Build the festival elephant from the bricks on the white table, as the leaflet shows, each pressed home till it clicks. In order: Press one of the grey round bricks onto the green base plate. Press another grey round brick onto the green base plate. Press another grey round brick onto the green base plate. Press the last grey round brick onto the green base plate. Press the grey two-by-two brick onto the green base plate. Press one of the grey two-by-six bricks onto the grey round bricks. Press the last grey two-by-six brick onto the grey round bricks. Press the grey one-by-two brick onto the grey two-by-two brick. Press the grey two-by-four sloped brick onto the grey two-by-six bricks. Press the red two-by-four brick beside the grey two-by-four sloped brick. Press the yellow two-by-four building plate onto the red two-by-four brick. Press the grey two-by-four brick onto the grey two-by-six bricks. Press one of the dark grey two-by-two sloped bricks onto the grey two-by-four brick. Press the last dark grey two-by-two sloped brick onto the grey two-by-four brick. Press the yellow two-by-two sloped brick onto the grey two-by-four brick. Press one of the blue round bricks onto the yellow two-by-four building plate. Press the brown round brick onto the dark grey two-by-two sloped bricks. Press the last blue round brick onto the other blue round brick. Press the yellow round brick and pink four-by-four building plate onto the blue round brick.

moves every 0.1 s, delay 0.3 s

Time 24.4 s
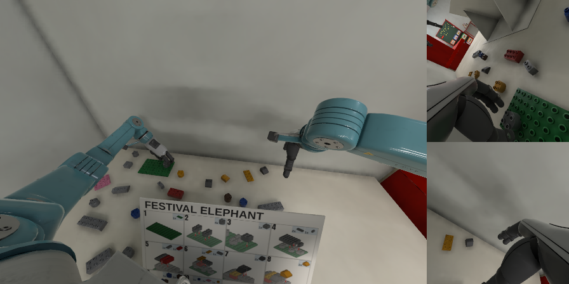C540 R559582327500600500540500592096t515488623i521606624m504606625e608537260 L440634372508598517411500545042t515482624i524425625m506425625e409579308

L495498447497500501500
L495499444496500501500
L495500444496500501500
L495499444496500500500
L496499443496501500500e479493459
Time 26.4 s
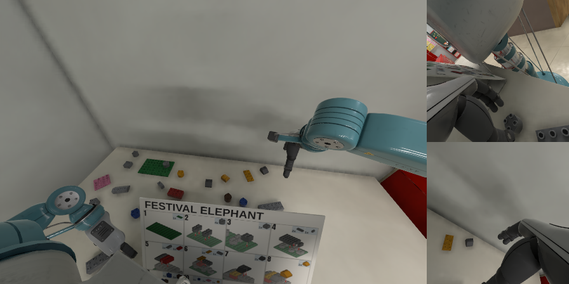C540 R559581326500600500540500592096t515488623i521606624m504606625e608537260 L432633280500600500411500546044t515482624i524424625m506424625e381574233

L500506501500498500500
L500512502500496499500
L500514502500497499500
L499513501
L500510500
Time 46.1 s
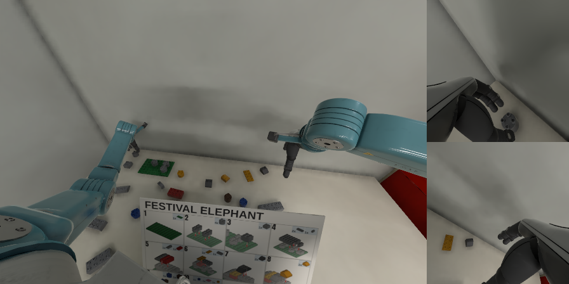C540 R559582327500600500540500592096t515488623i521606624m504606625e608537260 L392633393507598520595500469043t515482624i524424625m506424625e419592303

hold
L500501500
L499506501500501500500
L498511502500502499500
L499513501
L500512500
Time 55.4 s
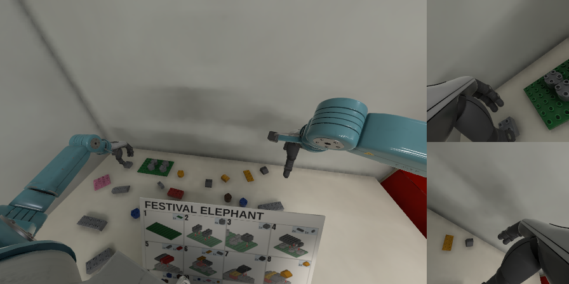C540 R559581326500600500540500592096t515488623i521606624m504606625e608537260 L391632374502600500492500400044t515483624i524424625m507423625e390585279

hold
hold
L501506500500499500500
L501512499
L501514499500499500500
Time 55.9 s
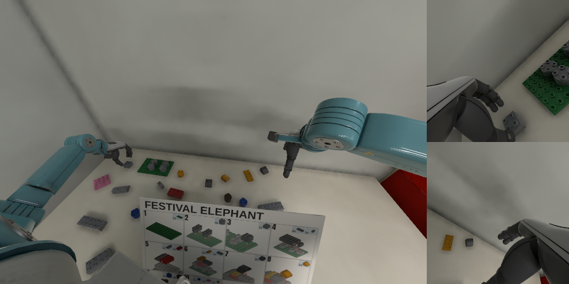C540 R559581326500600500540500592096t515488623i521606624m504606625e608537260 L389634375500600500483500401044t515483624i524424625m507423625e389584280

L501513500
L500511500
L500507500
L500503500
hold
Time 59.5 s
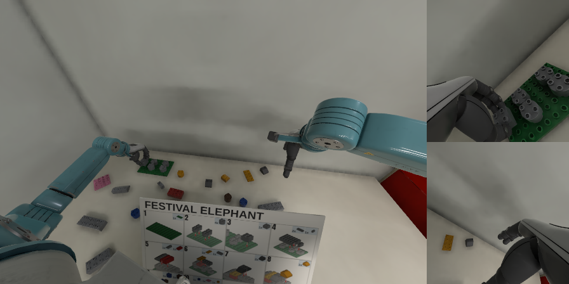C540 R559581326500600500540500592096t515488623i521606624m504606625e608537260 L411637375500600500483500401026t514473624i525433625m507432625e395590280

L500502500
L500502500501499500500
L500503500
L500503500500500500500
L500506500
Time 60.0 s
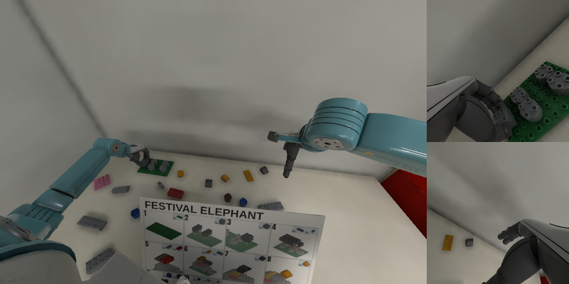C540 R559581326500600500540500592096t515488623i521606624m504606625e608537260 L411638375500600500484500401026t514473624i525433625m507432625e395591280

L500508500
L500510499
L500512499t504473491i497514496
hold
Lt504472490
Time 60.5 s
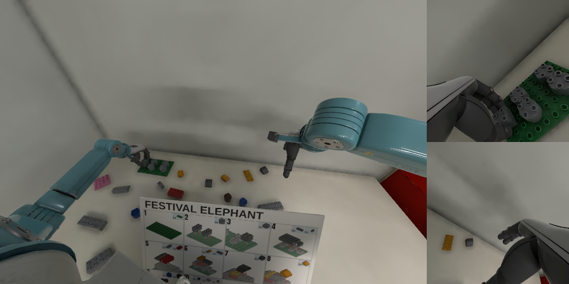C540 R559581327500600500540500592096t515488623i521606624m504606625e608537261 L411640376500600501484501401026t515474624i525433625m507433625e396591281

hold
Lt504471490m499514495
Lt503477493i499511497m499511496
L500506499t501492498i500504499m500504499
L500504500t500501500i500499500m500499500
L500502500t500501500m500499500
L500500499t500501500i500498500m500498500
Lt500501500i500498500m500498500
Lt500505500i500494500m500494500
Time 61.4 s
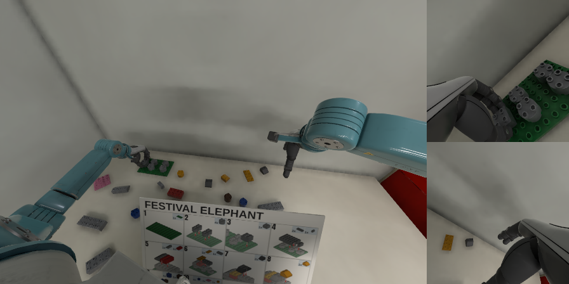C540 R559581326500600500540500592096t515488623i521606624m504606625e608537260 L411640375500600500484500401029t514476624i524432625m507432625e396591280

Li500494500m500494500
Lt501504500i500496500m500496500
L500499500
L500496500
L500492500
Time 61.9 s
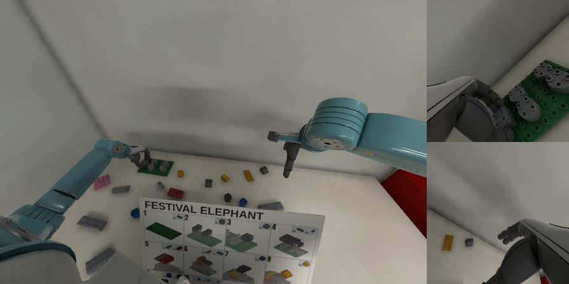C540 R559581326500600500540500592096t515488623i521606624m504606625e608537260 L411640375500600500484500401041t515481624i524426625m507425625e396591280

L500487500
L499484499t500501500i500498500m499499500
L497485492
L494488482
L490493468
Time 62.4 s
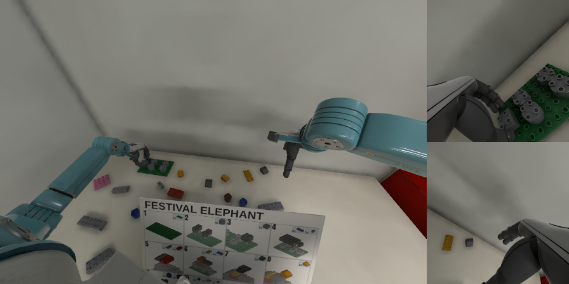C540 R559581326500600500540500592096t515488623i521606624m504606625e608537260 L411635375500600500484500401042t515482624i524425625m507425625e394589280

L486496456500501500500
L483499447
L482500443499501500500
L481500441499501500500
L481500441499501500500
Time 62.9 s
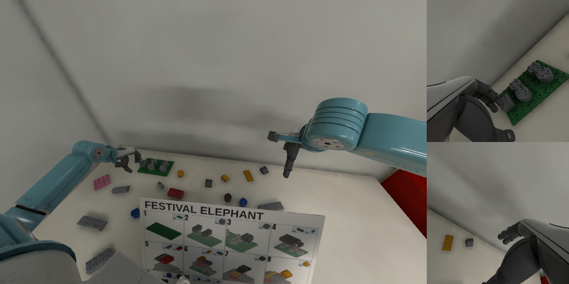C540 R559581326500600500540500592096t515488623i521606624m504606625e608537260 L405631356500600501483501401044t515482624i524424625m506424625e387589262

L482501441499501500500
L482501442
L483501446499501500500
L484501451
L487502460e516491464
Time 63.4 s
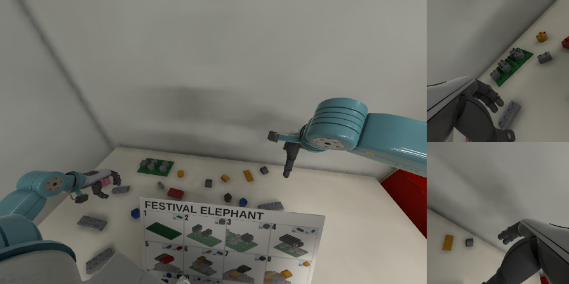C540 R559581326500600500540500592096t515488623i521606624m504606625e608537260 L395631324500600500481500402044t515482624i524424625m506424625e389585229

L490504469e520503476
L494507479e517507485
L497508488500501500500
L498505495
hold
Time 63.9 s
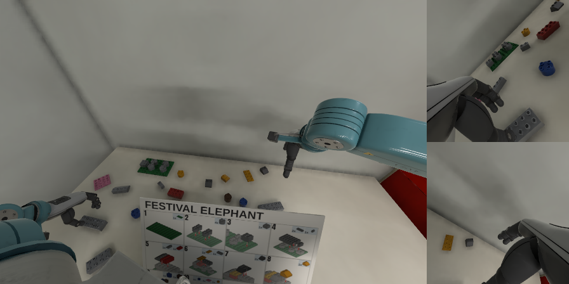C540 R559581326500600500540500592096t515488623i521606624m504606625e608537260 L389632305500600500481500402044t515482624i524424625m506424625e398583212

hold
hold
L500506500
L500512500
L500514500499499500500
L500514500
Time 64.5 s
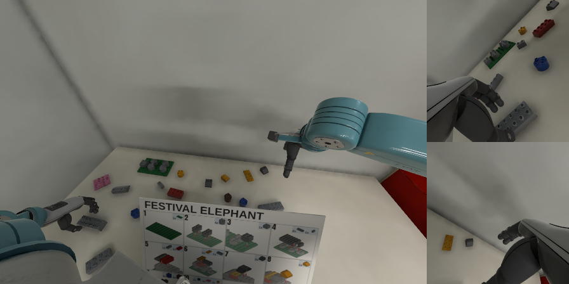C540 R559581326500600500540500592096t515488623i521606624m504606625e608537260 L389634303500600500480500402044t515482624i524424625m506424625e399583211

L499512500500500500500
L500509500
hold
L500501500
hold
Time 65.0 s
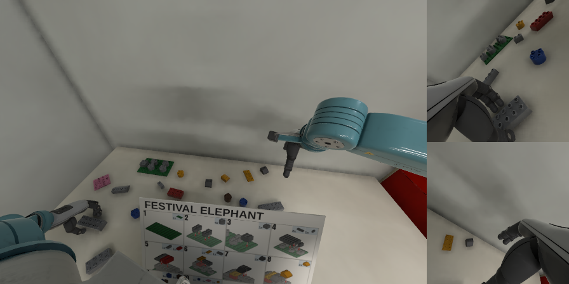C540 R559581326500600500540500592096t515488623i521606624m504606625e608537260 L388641303500600500480499402044t515482624i524424625m506424625e400585212

Lt500495500i500506500m500505500
Lt500489500i500511500m500511500
Lt500489500i500512500m500512500
Lt500498500i500502500m500501500
Lt501486496i499505498m500505497
L500501500t503473491i498511496m500511495
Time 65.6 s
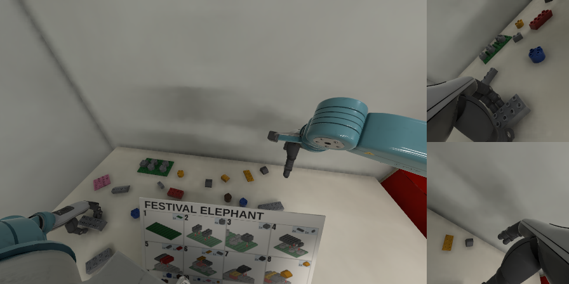C540 R559581326500600500540500592096t515488623i521606624m504606625e608537260 L388641303500600500480500402030t515476624i524431626m506431625e400585212

Lt503468488i498516495m500515494
hold
Lt503468488i498518495m499517494
hold
hold
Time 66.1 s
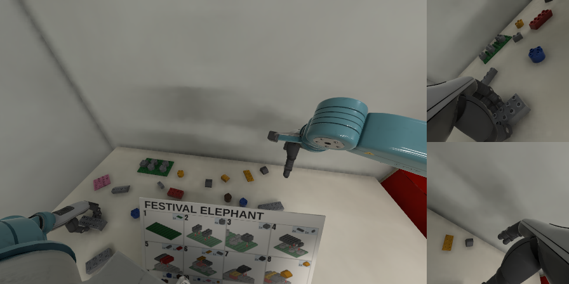C540 R559581326500600500540500592096t515488623i521606624m504606625e608537260 L388641303500600500480500402026t515473624i524432625m507432625e400586212

hold
L502493503t504470489i498515495m499515494
L506485509t503471489m499514494
L512482521i498514495
L519483533500499499500t503472490
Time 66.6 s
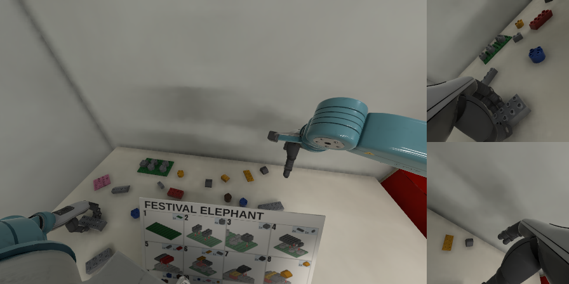C540 R559581326500600500540500592096t515488623i521606624m504606625e608537260 L389640304500600500480500402025t515473624i524433625m507433625e400585212

L525485543
L529488549
L531492552t504471489e493517552
L531494553e497516555
L531496553
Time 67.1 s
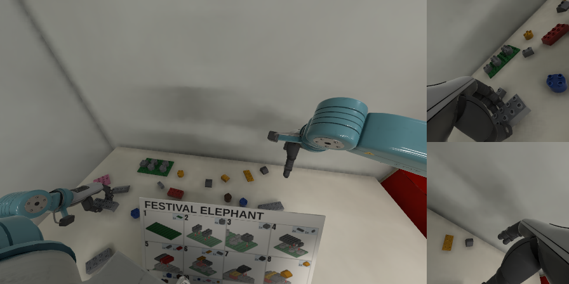C540 R559581326500600500540500592096t515488623i521606624m504606625e608537260 L402632325501600499481499402026t515474624i524433625m507433625e394590228

L531497552501499500500
L531498552
L531499552t503470489i497515496
L529500548
L526501543
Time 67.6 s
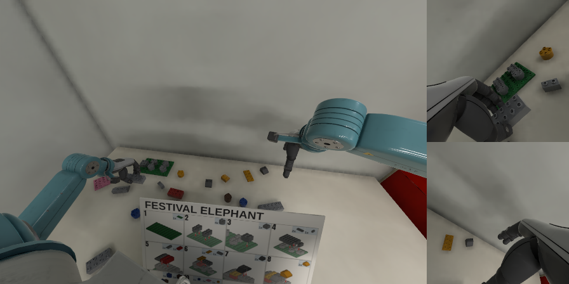C540 R559582327500600500540500592096t515488623i521606624m504606625e608537260 L418630354500600499482499402025t516473624i524433625m507433625e394596259

L522502535
L518503528501499500500
L512505519
L508506511t503471489
L504505505
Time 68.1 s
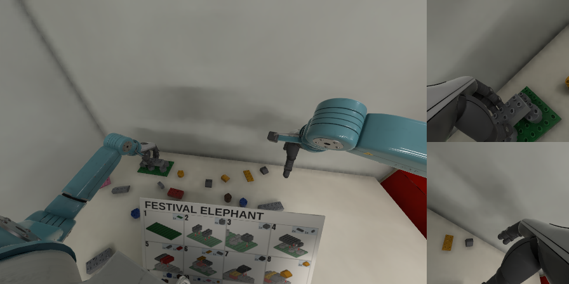C540 R559582327500600500540500592096t515488623i521606624m504606625e608537260 L429631373500600499483499401026t516473624i523433625m506433625e402596282

hold
hold
hold
hold
L500501500500502500500t502472490
L500502500500503500500
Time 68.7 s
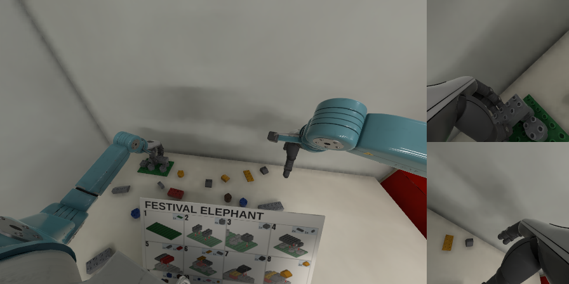C540 R559582327500600500540500592096t515488623i521606624m504606625e608537260 L431633376500600500483500401026t516473624i523433625m506433625e405597284

L500502500500503500500
L500502500500502500500
L500502500
L500502500
L501503500
L501503501
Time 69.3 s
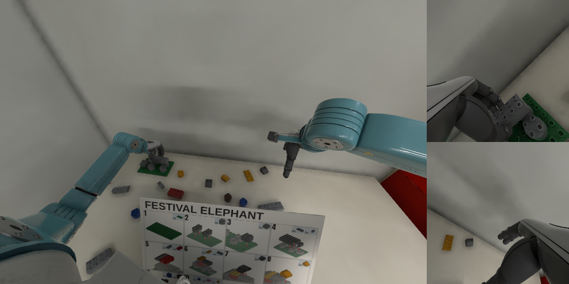C540 R559582327500600500540500592096t515488623i521606624m504606625e608537260 L431634376500600500479500402026t515473624i523433625m506433625e404596284

L501502500
L501502499
L500502498
L499502498
L498502499
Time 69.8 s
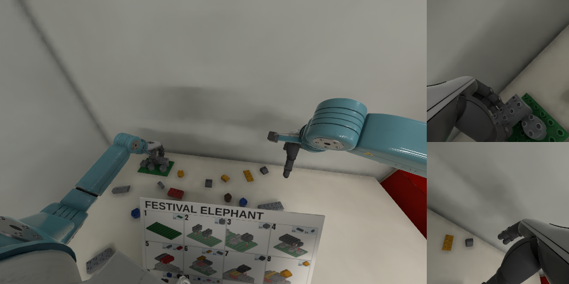C540 R559582327500600500540500592096t515488623i521606624m504606625e608537260 L432634376500600500479500402025t515473624i523433625m506433625e405597284

L498501501
L499501502
L501501502
L501502500
hold
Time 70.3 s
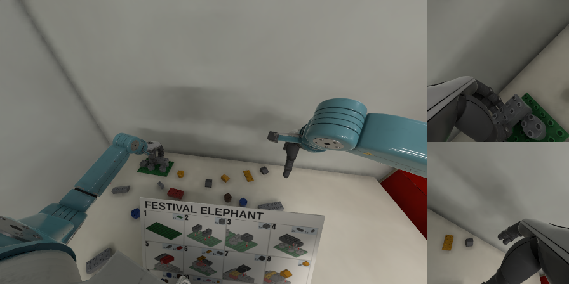C540 R559582327500600500540500592096t515488623i521606624m504606625e608537260 L431634376500600500479500402026t515473624i523433625m506433625e404597284

L500504498
L500506499
L500506499499501500500
hold
L500506499499500500500
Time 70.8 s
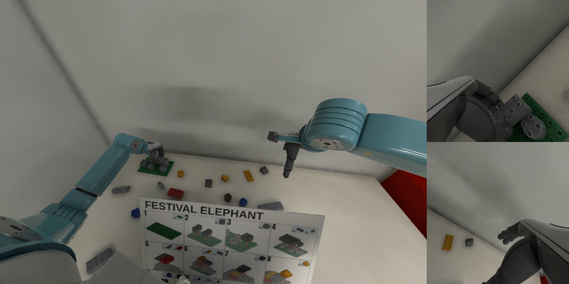C540 R559582327500600500540500592096t515488623i521606624m504606625e608537261 L431635376500600501479501402025t515473624i523433625m506433625e404597284

hold
Lt501478493i499511497m499510496
L500504499t500492498i500504499m500504499
L500502499t500501500i500499500m500499500
L500501499t500501500i500499500
L500500499t500502500i500498500m500499500
Lt500502500i500498500m500498500
Lt500506500i500495500m500495500
